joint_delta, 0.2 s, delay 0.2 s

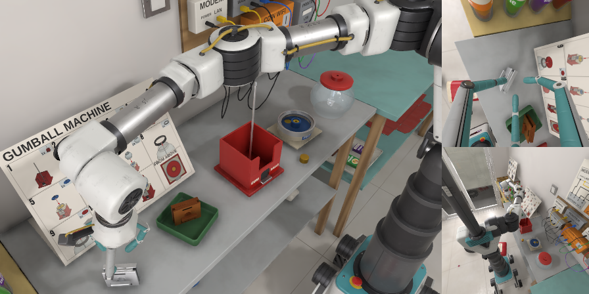R joints 87 35 -91 42 -107 87 -38, 712 -412 107, 0 -29 -96, -70 -68 20, 43, tips 0 -28 200, 24 14 200, -24 14 199. Torso joints 377. Base. Camera 869 37 802, -54 -50 -68, -69 73 0

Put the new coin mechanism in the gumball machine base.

R491502500505499488507501t500500500i500500500m500500500 B500500500
